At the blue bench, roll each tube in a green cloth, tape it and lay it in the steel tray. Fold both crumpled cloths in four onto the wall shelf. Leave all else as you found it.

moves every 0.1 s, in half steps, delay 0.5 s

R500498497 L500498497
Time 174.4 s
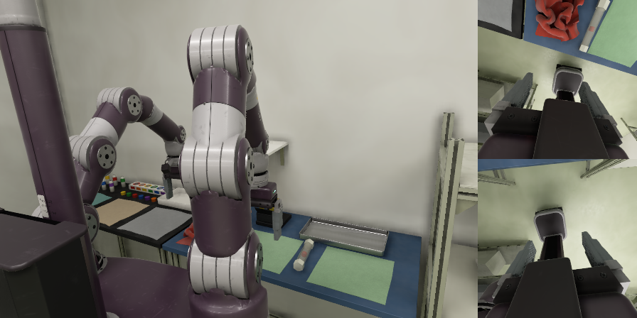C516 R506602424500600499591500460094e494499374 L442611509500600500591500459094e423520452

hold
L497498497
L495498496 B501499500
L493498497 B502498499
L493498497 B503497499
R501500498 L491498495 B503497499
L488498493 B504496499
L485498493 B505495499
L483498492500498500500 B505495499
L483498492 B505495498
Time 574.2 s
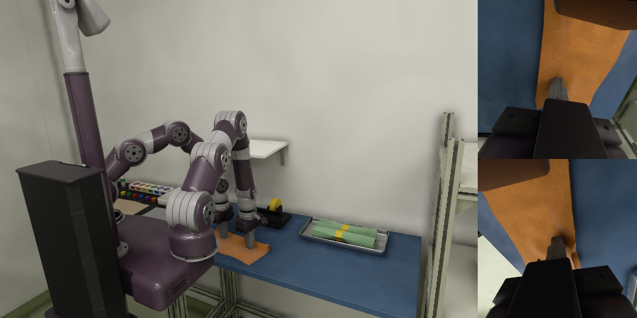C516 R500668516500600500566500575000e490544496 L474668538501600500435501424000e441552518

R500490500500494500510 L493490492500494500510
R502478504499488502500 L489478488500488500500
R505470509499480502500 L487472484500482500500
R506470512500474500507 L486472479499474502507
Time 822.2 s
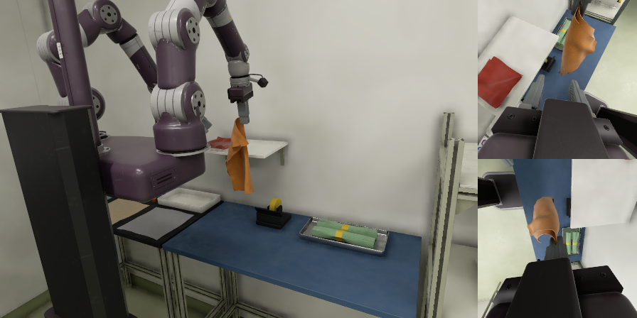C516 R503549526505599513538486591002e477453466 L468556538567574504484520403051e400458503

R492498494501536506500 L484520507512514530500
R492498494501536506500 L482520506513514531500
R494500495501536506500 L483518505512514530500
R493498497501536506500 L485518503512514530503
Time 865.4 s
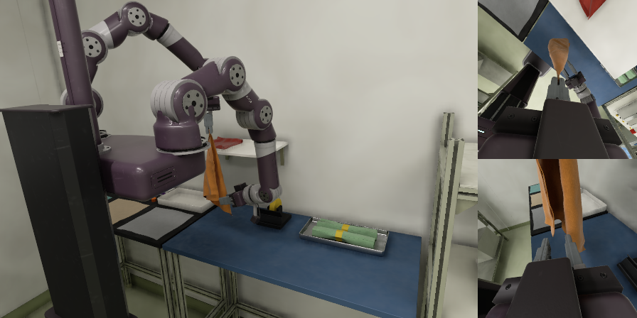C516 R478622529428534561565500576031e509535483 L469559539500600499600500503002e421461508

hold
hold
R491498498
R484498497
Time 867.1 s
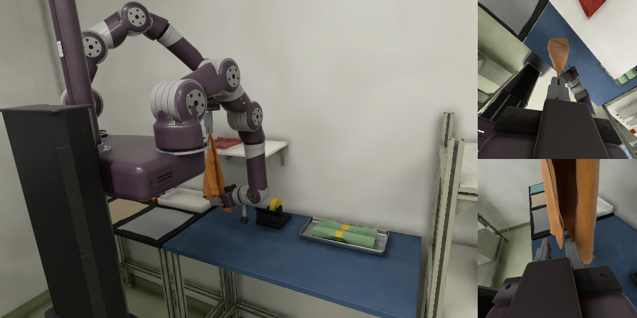C516 R468625533428534561565500576031e502537487 L469559539500600499600500503002e421461508

hold
hold
hold
hold
hold
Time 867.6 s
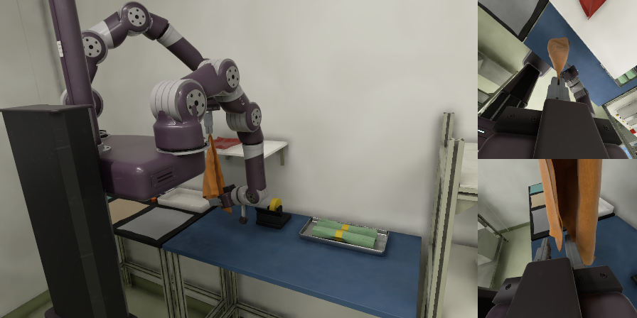C516 R467625534428534561565500576031e501537488 L469559539500600499600500503002e421461508

hold
hold
hold
hold
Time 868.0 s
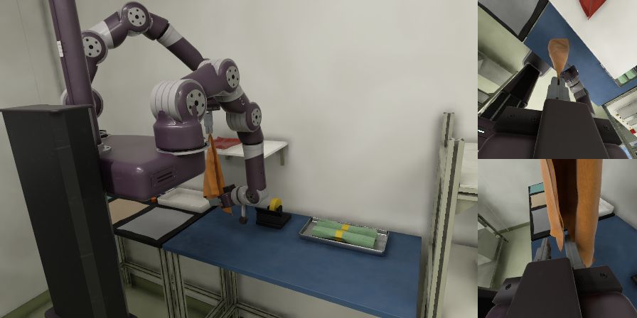C516 R467625534428534561565500576031e501537488 L469559539500600499600500503002e421461508

hold
hold
hold
R498498499500500500485
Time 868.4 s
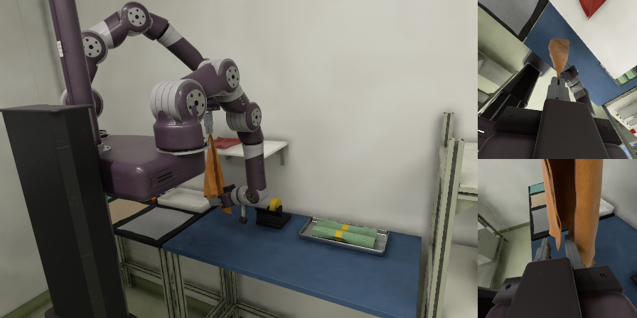C516 R467625534428534561565500576031e501537488 L469559539500600499600500503002e421461508

hold
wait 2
R498498499500500500492
hold
R498498499500500500495
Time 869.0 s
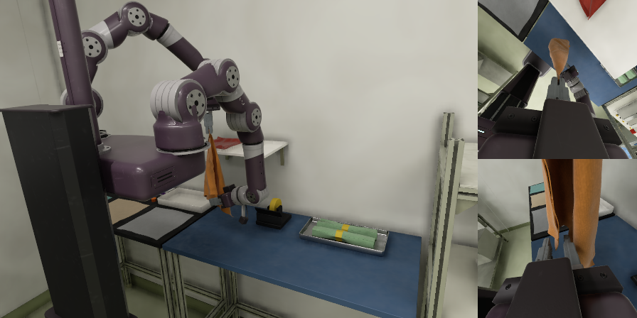C516 R467625534428534561565500576016e502537488 L469559539500600499600500503002e421461508

hold
hold
hold
hold
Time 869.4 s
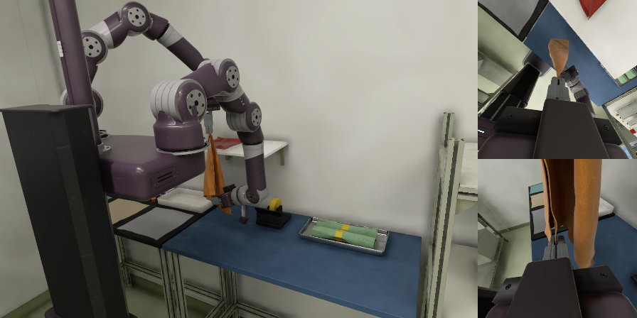C516 R467625534428534561565500576006e502537488 L469559539500600499600500503002e421461508

hold
hold
hold
hold
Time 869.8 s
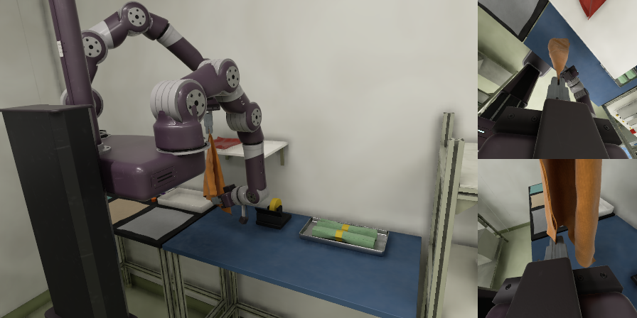C516 R467625534428534561565500576002e502537488 L469559539500600499600500503002e421461508

hold
hold
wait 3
R508498499499500494500 L495500496500496497500
R520498501500502487500 L492500494498492493500
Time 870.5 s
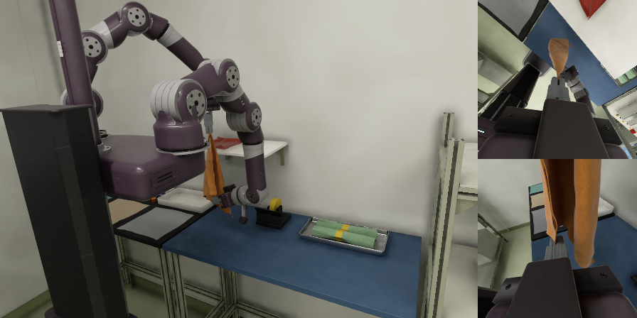C516 R467625534428534561565500576002e502537488 L469559539500600499600500503002e421461508

R533496501501502480500 L488502490498488490500
R540492499500502477500 L486504489496486489500
R540490491500502474500 L485502490496484486500
R538488487500502474500 L485500490496484486500
R535486482500502474500 L486500492494484488500
R535484479499502476500 L486500492496486489500
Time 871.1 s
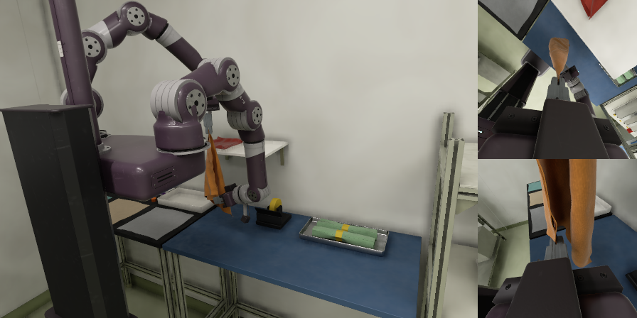C516 R470625534431538562566496575002e503534487 L468559539503600498600497507002e419460508

R535480479500502477500 L487500494496486489500
R535478479500504477500 L487500494496486489500
R533476478500504477500 L485502493496486489500
R533474478500502477500 L483500492497486487500
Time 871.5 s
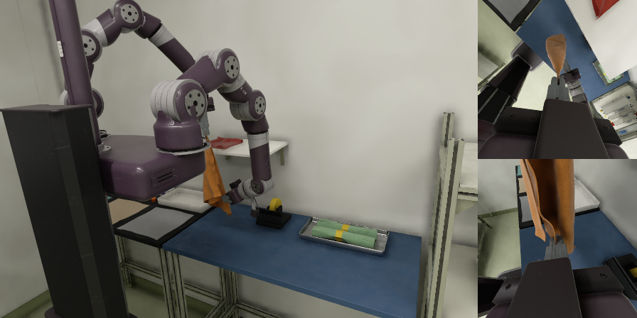C516 R480623533440550563565484574002e506525484 L465560537513599496598488518002e414458507

R532474479499502476500 L481502492496484486500
R530474478500502474500 L479504491494484488500
R529470477501502473500 L476510491494484488500
R529468474501502473500 L475516490497484487500
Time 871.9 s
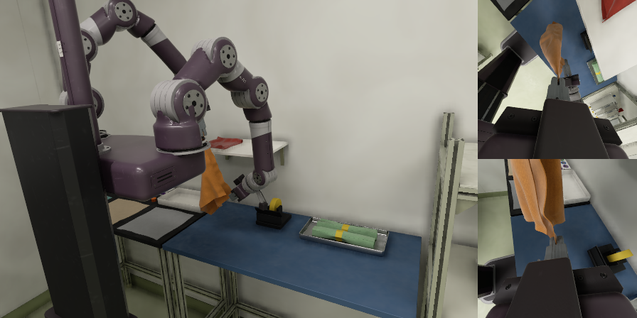C516 R487619528451559564563473573002e507515480 L463560536521598495594481529002e410456506

R528466471500504474500 L472522487496484486500
R525466472500504474500 L470526486496484486500
R519466474499502473500 L470528486496482486500e481516495
R513468474500502472500 L472528487496482486500e486512499
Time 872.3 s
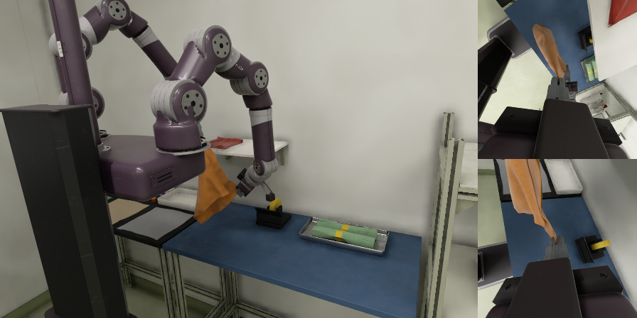C516 R494614524462566565559463572002e506508477 L460561534529595495589475539002e407456505

R506472479500502474500e481480485 L473526489497484487500e483518496
R500474484500504477500e494484498 L473526489496486489500e482522493
R496474486500504477500 L473526489496486489500e484522497
R493474487500502477500e480484497 L474528487496486489500e491518505
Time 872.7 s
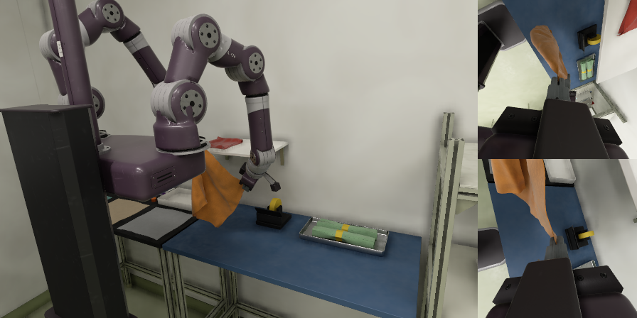C516 R501606518479572566552450570002e502496469 L454567532541591496579467551002e401459503

R493476487501502480500 L474530487498486490500e495518509
R493476487501502480500 L475530490498486490500e496520512
R491480485501502480500e479490491 L473532491498486490500e494526513
R488480486502502478500e492492504 L475532490498488490500e493528515
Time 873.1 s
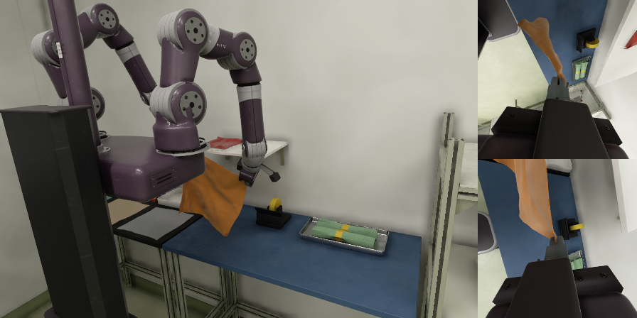C516 R502601514492574567544442569002e499490467 L449572529548588498571463560002e398462502

R487480487500502477500e496494512 L478532490498488490500e493530518
R489482488499504479500 L479532491498486490500e495532522
R490486490500504484500 L481528492498488490500e497528520
R491490492500502487500 L484520495498492493500
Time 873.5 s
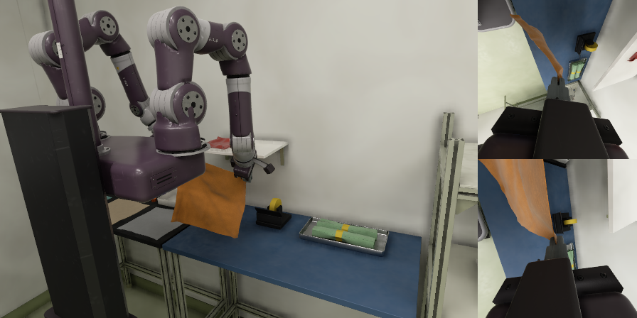C516 R501596511507574567534435568002e491484465 L443580527556583501560459569002e396468505

R494494495 L491510495
hold
hold
hold
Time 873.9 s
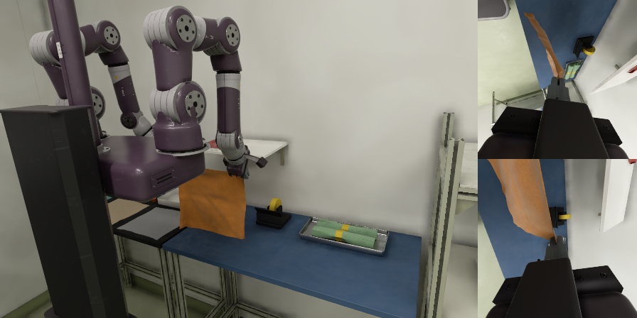C516 R499592508518572567526431567002e488481468 L439586525561579504552457574002e396473508

hold
hold
hold
hold
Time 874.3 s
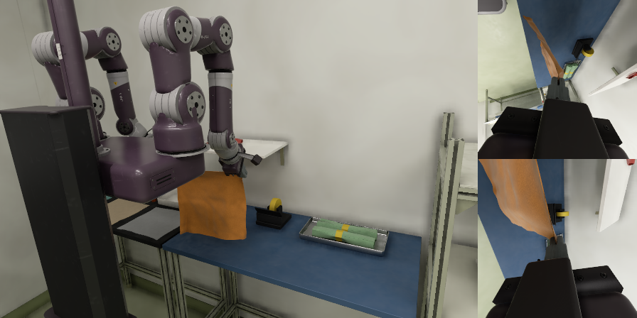C516 R498591507522571567523430567002e484481467 L437589524563577505548456576002e395476510

hold
hold
hold
hold
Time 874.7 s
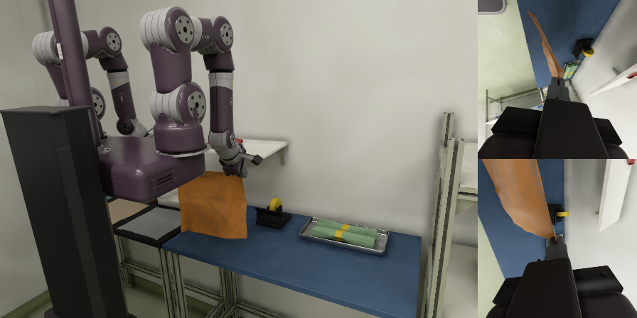C516 R498591507522571567523430567002e485481467 L437589524563577505548456576002e395476510

hold
hold
hold
hold
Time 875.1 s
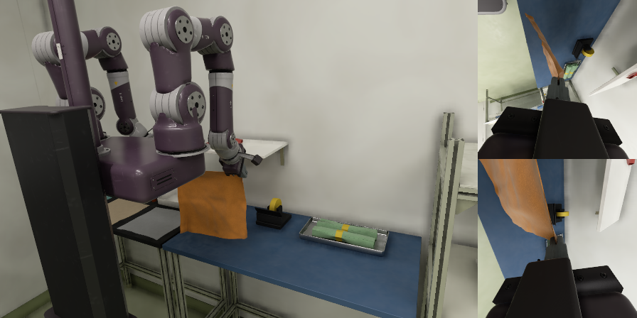C516 R498591507522571567523430567002e485481467 L437589524563577505548456576002e395476510

hold
hold
hold
hold
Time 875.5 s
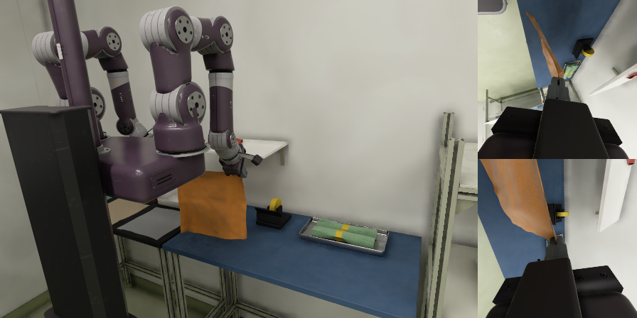C516 R498591507522571567523430567002e485481467 L437589524563577505548456576002e395476510

hold
hold
R500508497 L498508499
R501520498 L498520499
